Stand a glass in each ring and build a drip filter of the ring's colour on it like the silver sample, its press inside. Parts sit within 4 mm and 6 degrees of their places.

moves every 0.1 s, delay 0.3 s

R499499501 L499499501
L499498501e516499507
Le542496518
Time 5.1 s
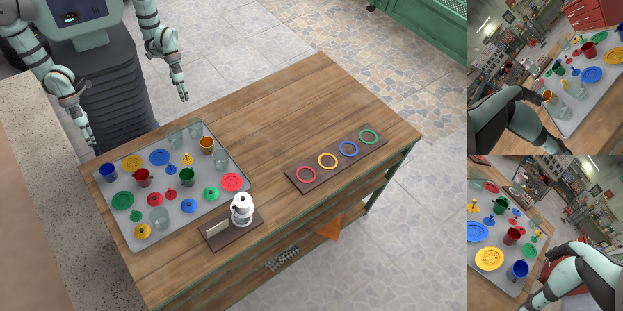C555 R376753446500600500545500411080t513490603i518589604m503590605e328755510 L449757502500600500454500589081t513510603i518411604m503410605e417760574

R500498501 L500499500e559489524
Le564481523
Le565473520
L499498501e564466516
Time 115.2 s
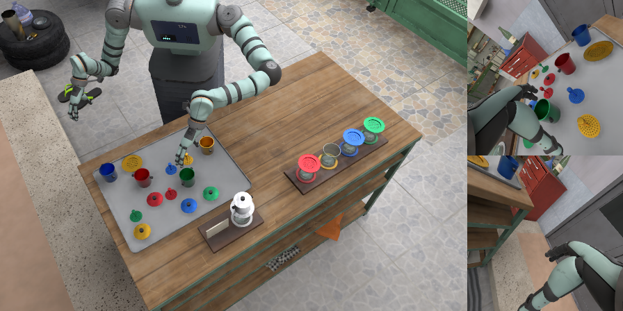C555 R342795510500600500456500410080t513490603i518589604m503590605e354801585 L457778445503600503552496585081t504499605i518390590m503394601e532736502

L437503507499519501500
L440505507499518501500
L451510506499514501500
L466516505499510501500
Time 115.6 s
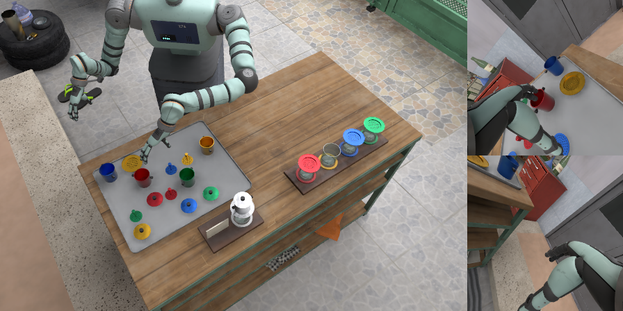C555 R342795510500600500456500410080t513490603i518589604m503590605e354801585 L429780448503600503575496566081t504499605i518390590m503394601e510739496

L482522503500506501500
L495525501
L501518500
L502509500
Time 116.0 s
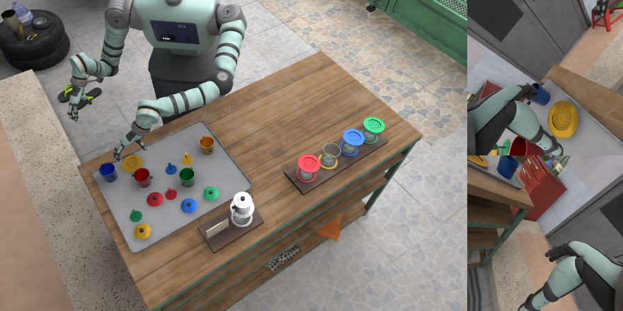C555 R342795510500600500456500410080t513490603i518589604m503590605e354801585 L406785450504600502588496547081t504499605i518390590m503394601e489742497

L501503501
hold
hold
hold
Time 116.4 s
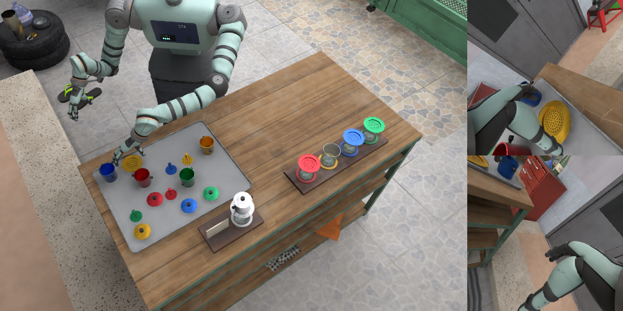C555 R342795510500600500456500410080t513490603i518589604m503590605e354801585 L405794450503600502589496545081t504499605i518390590m503394601e486746499

hold
L502498501
L503498501
L503498501
L503498501
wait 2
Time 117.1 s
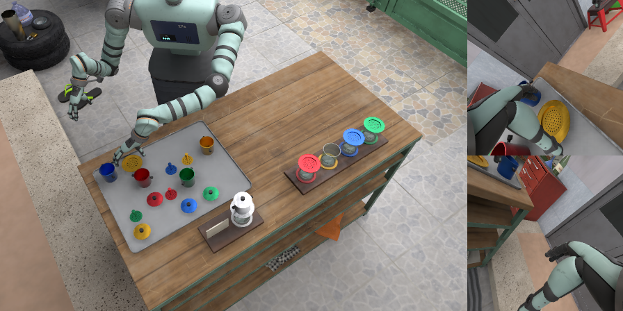C555 R342795510500600500456500410080t513490603i518589604m503590605e354801585 L405794450503600502589496546081t504499605i518390590m503394601e486747499

L500499502
L500501502
L500504502
L500507502
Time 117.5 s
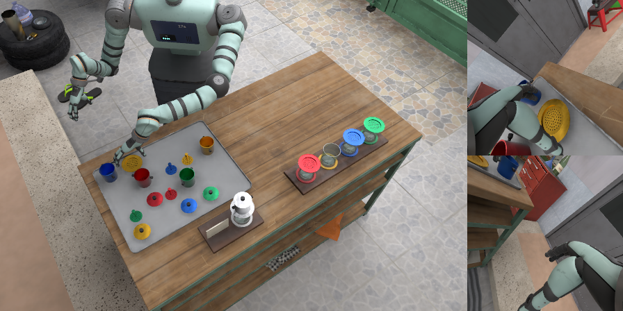C555 R342795510500600500456500410080t513490603i518589604m503590605e354801585 L406794450503600502589496546081t504499605i518390590m503394601e487747499

L500508502
L501508501
L501505501
L501502501
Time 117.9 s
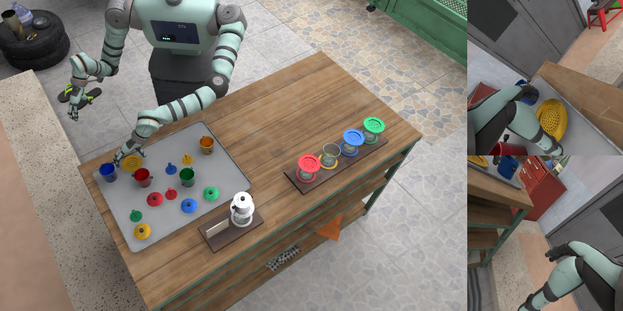C555 R342795510500600500456500410080t513490603i518589604m503590605e354801585 L405796450503600502589496546081t504499605i518390590m503394601e486748499

L501500502
L501499502
hold
hold
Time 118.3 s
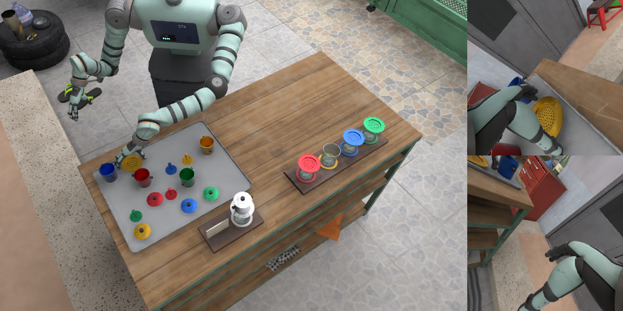C555 R342795510500600500456500410080t513490603i518589604m503590605e354801585 L405800450503600502589496546081t504499605i518390590m503394601e485749500

Lt500501500m500505502
hold
Lt500492501m500505502
Lt500490501m500505502
Lt501490501m500505502
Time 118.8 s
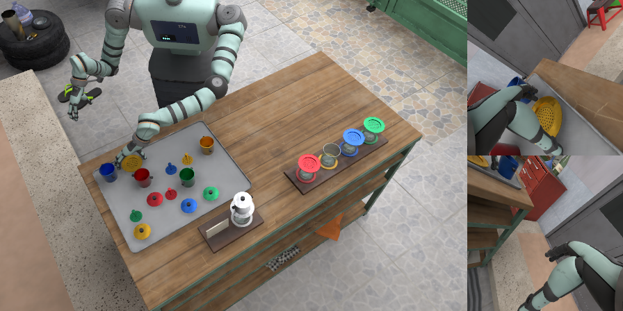C555 R342795510500600500456500410080t513490603i518589604m503590605e354801585 L405800450503600502589496546081t504499605i518390590m503396602e485750500

Lt501490501m500505502
Lt501491501m500505502
Lt500490500
hold
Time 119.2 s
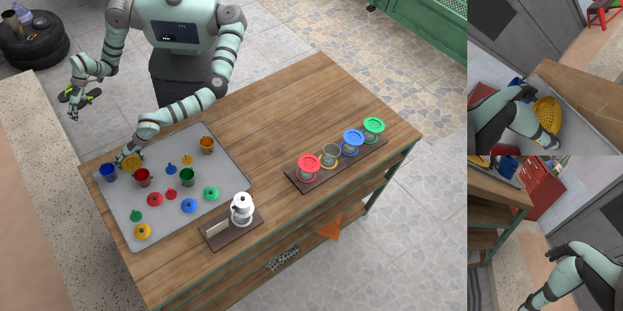C555 R342795510500600500456500410080t513490603i518589604m503590605e354801585 L405800450503600502589496546081t504490606i518390590m503400604e485750500

Lm500506502
Lm500507502
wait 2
L501498501
L501495501
L501489501
L501482501
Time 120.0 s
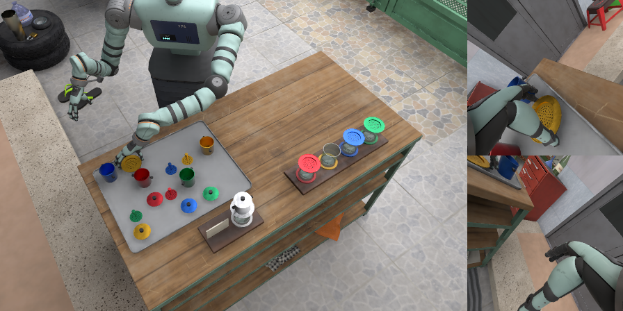C555 R342795510500600500456500410080t513490603i518589604m503590605e354801585 L405800450503600502589496546080t504487606i518390590m503399604e485750500

L502473501
L506466502499499500500
L518467501499495500500e521483492
L533472500500491500500e534484492
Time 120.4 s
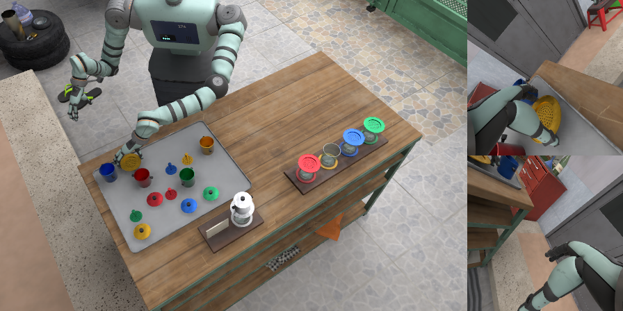C555 R342795510500600500456500410080t513490603i518589604m503590605e354801585 L405796450503600502589496546080t504487606i518390590m503399604e486748499

L550480500501487500500
L562487500501483500500
L568492501501481500500
L569494501501481500500
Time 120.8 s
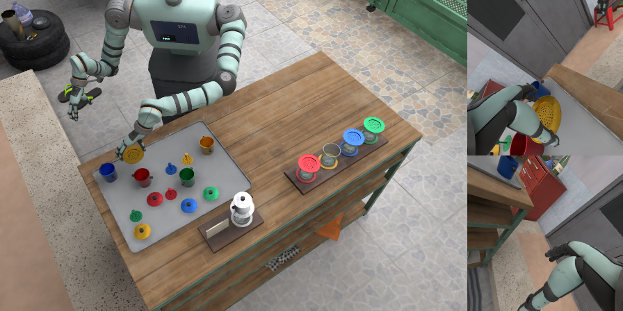C555 R342795510500600500456500410080t513490603i518589604m503590605e354801585 L412783450503600501585497552080t504487606i518390590m503399604e496741496

L569494500501480500500
L569494499501480500500
L570494500501480499500
L570495500501481499500
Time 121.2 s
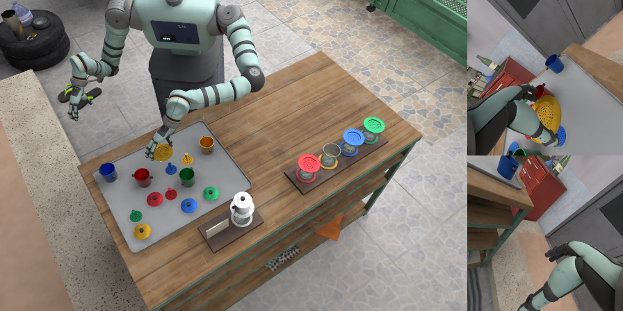C555 R342795510500600500456500410080t513490603i518589604m503590605e354801585 L440779450502600502568497573080t504487606i518390590m503399604e522738498

L569495500501481500500
L569494500501480500500
L569494500501480499500
L569494500500480499500
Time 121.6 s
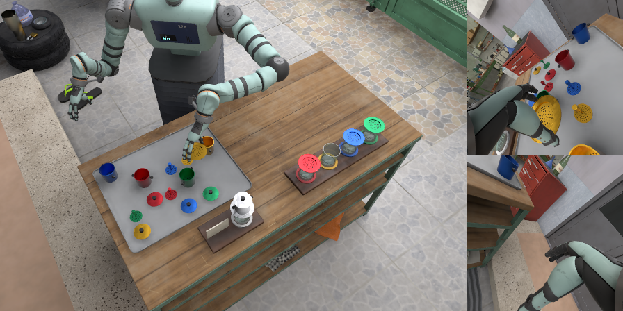C555 R342795510500600500456500410080t513490603i518589604m503590605e354801585 L470777450501600502543497590080t504487606i518390590m503399604e544733508

L569494500500480499500
L570494500501480499500
L569493500500480500500
L568493500500480500500
